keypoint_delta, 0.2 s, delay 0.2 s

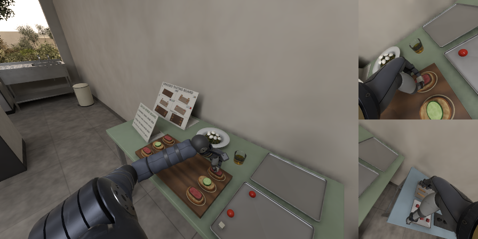R 514 307 -9, 0 100 0, 78 0 63, 96, tips 15 -12 123, 21 106 124, 4 106 125, -13 107 122, -28 104 102. L 186 557 476, 10 99 -10, -72 0 -69, 5, tips 15 -32 124, 16 -60 125, 7 -45 64, -10 -42 56, -22 -42 51. Base. Camera 620, 0 51 86, 100 0 0

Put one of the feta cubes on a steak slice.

R500500500t500500500 L500500500496500496504499504t500505500i500495500m500500500r500500500l500500500 B500500500
